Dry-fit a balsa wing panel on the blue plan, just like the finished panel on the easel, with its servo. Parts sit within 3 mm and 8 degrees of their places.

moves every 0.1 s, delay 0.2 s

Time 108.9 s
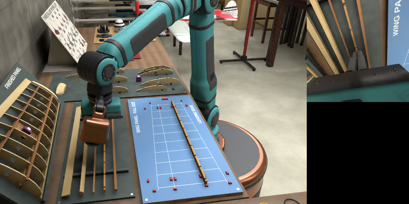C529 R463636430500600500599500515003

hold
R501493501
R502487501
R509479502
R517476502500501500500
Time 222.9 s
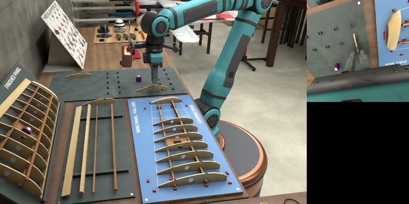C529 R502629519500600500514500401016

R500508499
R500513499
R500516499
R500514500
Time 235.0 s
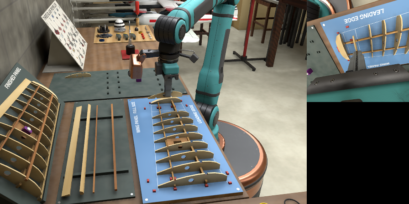C529 R515624476499600501514501401002

R501509500
hold
hold
hold
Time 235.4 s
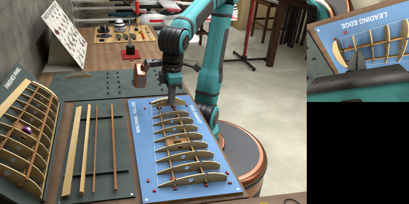C529 R517631476500600501514501401002

R501502500
R501506500
R501507500
R501506500
R501504500
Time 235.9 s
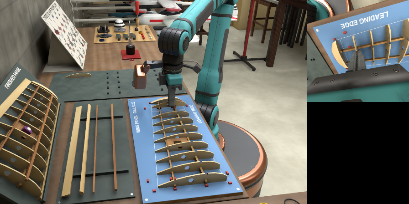C529 R517632476500600501514501401002

R501504500
R501504501
R501503501
R501502501499501500500
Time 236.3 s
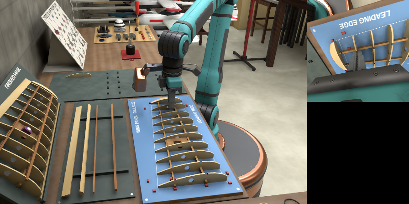C529 R517634476500600501514501401002

R501500500
hold
hold
R501499500500500500510
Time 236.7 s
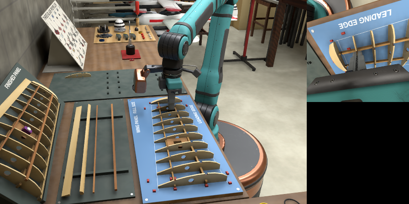C529 R517635476500600500513500401002

hold
hold
hold
hold
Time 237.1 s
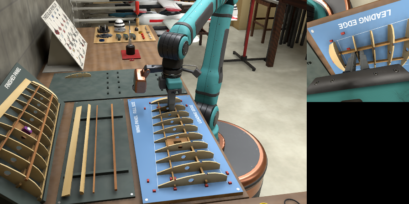C529 R517635476500600500513500401012

hold
R501493501
R500485501
R497474503
R492468507500500501504
R482472515
R471482524
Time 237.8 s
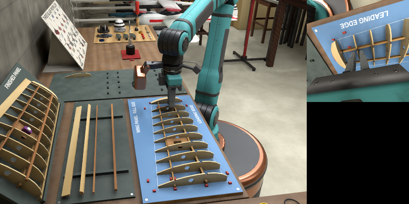C529 R516629476500600500514500401012

R460492532
R454497537
R450499540
R449500541
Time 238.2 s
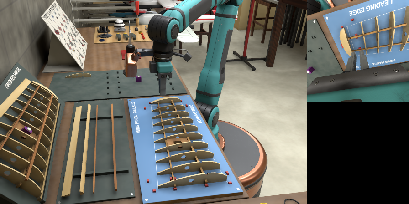C529 R504623485500600500513500401016

R448499541501499501500
R448499541
R447500541
R448500542
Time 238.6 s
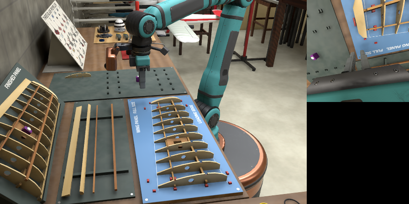C529 R485623500500600500514499401016

R448500542
R448499542
R447500541
R447499541
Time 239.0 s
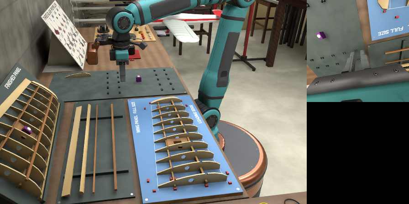C529 R466623515500600500514500401016

R447500541
R448500542
R448500542
R448499541
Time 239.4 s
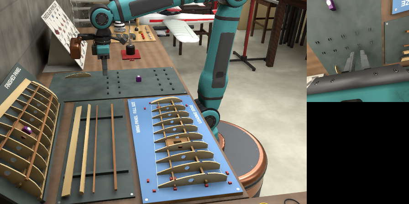C529 R446623530500600500514500401016

R450499539
R453501537
R461506531
R469511524
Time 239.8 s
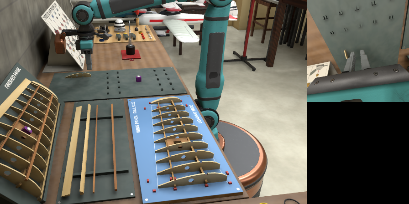C529 R427623545500600500514500401016

R481514515
R491513508
R498509502500500500500
hold
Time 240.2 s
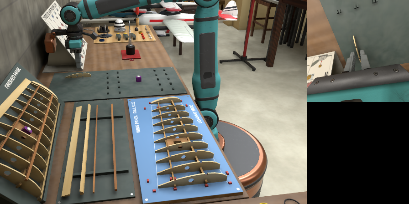C529 R416627553500600500514500401016

hold
hold
hold
hold
hold
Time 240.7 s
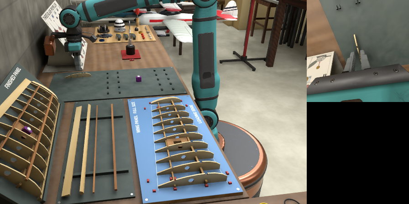C529 R416629553500600500514500401016

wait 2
R501504499
R502510499
R502513499
R502512499
R502507499
R501503500
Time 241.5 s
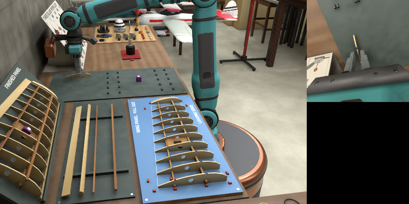C529 R416633553500600500514500401016

hold
R501499500500500500484
hold
hold
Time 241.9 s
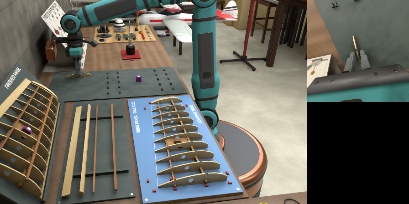C529 R416634553500600500514500401016

hold
hold
hold
R501493500
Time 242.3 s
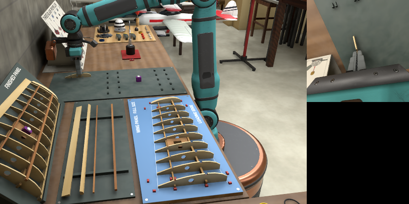C529 R417634553500600500514500401002

R501486500
R501475500
R502468499
R508463495
R515465490
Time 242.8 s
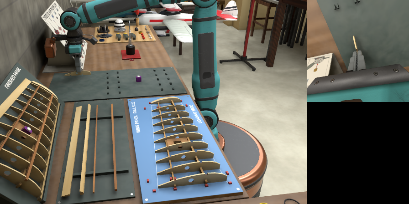C529 R417629553500600500514500401002

R527475483
R536487476
R546495470
R551498467
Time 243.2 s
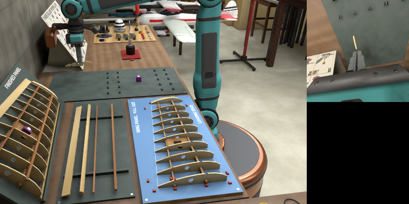C529 R425617547500600500514500401002

R553499465
R554499464
R554499464
R554499464
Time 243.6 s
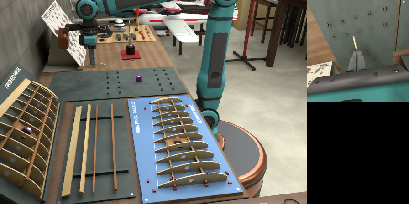C529 R441617536500600501514501401002

R554499465
R554499465
R554499464
R555500464
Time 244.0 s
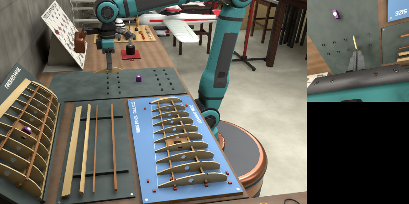C529 R461617523500600501514501401002

R554499464
R555499465
R554499464
R554500464
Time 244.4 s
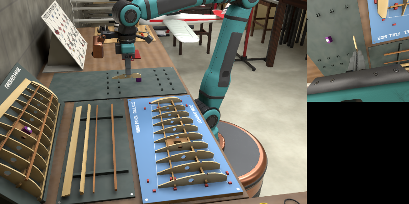C529 R481617510499600501514501401002

R553499464
R552500466
R548503469
R541508473
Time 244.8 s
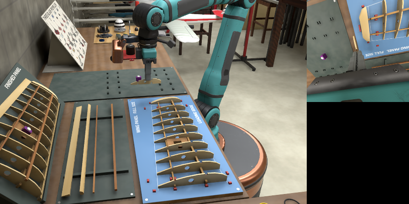C529 R500617497499600501514501401002

R529517481
R517525489
R508525495
R503519498
